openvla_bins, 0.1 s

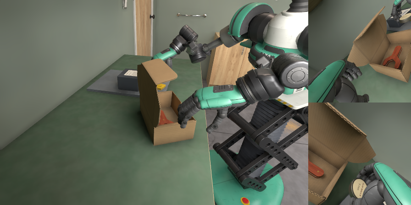R 21 -109 779, -14 87 47, -96 0 -29, 51, tips 16 13 124, 21 77 126, 4 81 125, -13 75 121, -27 75 109. L 113 54 448, -22 81 55, 92 35 -16, 50, tips 15 -15 124, 21 -80 125, 4 -80 126, -12 -80 122, -28 -82 110. Base. Camera 425, 2 -86 -51

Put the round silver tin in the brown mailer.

133 138 114 128 128 128 97 128 128 128 128 128 128 128 128 128 128 128 128 128 128 128 128 128 128 128 128 128 133 128 128 128 128 128 128 128 128 128 128 128 128 128 128 128 128 128 128
